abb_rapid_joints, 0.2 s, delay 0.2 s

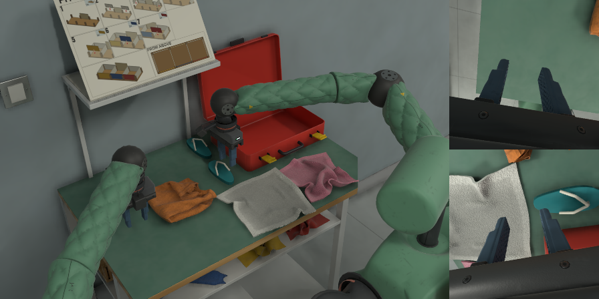R joints 104 24 -94 93 -78 91 -26, 786 28 930, 0 0 -100, 100 9 -1, 41. L joints 112 68 -99 115 98 -93 47, 687 398 944, 9 0 -100, 1 -100 0, 40. Torso joints 462. Camera -408 791 1978, 69 -43 -58, -55 -83 -3
T_ROB_R: MoveAbsJ [103.9,23.9,-94.2,93.5,-77.5,90.8,-25.8], vmax, fine, tool0;
T_ROB_R: g_MoveTo 40.8;
T_ROB_L: MoveAbsJ [111.6,68.1,-99.0,114.8,97.5,-92.7,46.7], vmax, fine, tool0;
T_ROB_L: g_MoveTo 39.8;
Set_torso [461.6];

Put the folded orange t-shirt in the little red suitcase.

T_ROB_R: MoveAbsJ [104.5,21.6,-95.5,91.1,-77.1,89.7,-14.7], vmax, fine, tool0;
T_ROB_L: MoveAbsJ [110.8,67.8,-98.5,115.4,96.3,-91.7,47.6], vmax, fine, tool0;
T_ROB_L: g_MoveTo 42.8;
